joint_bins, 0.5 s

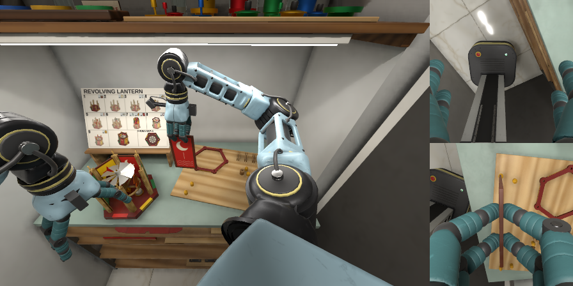R joints 72 80 -46 113 -83 112 -81, 401 -374 1147, 7 2 -100, 40 -92 1, 0, tips 19 -7 130, 19 7 130, -19 6 131, -19 -7 130. L joints 100 2 -82 84 -81 99 -6, 403 -80 1114, 0 0 -100, 0 -100 0, 112, tips 19 66 131, 19 -66 131, -19 -66 131, -19 66 131. Torso joints 748. Base. Head -60 39. Camera 97 -77 1459, 39 -67 -63, -86 -50 0

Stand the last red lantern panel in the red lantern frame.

189 55 55 65 117 113 95 0 128 128 128 128 128 128 128 128 128 128 128 128 130 128 127 128 130 127 128 255 128 128 128 128 128 128 128 128 128 128 128 128 127 128 128 128 128 128
